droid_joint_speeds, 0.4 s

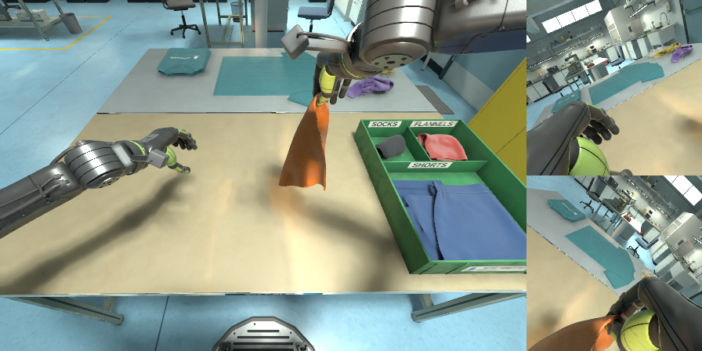R joints 139 36 -122 116 75 -60 82, 503 -114 1192, 19 1 -98, 98 5 19, 0, tips 16 48 121, 20 58 126, 4 54 124, -13 50 122, -27 53 109. L joints 46 65 -52 124 37 -49 62, 503 194 1031, 30 -31 -90, -93 10 -34, 49, tips 15 -15 125, 21 -79 125, 4 -79 126, -13 -79 121, -27 -81 109. Torso joints 475. Base. Head 0 50. Camera 100 1 1439, 64 0 -77, 0 -100 0

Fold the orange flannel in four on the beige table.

[0.03, -0.19, 0.05, -0.17, 0.13, -0.20, 0.16, 1.00, 0.000, 0.000, 0.000, 0.000, 0.000, 0.000, 0.000, 0.000, 0.000, 0.000, 0.000, 0.000, 0.000, 0.000, 0.000, -0.19, 0.02, 0.15, 0.09, -0.01, 0.17, 0.42, 0.49, 0.000, 0.000, 0.000, 0.000, 0.000, 0.000, 0.000, 0.000, 0.000, 0.000, 0.000, 0.000, 0.000, 0.000, 0.000, 0.000, 0.000, 0.000, 0.000, 0.00, 0.00]
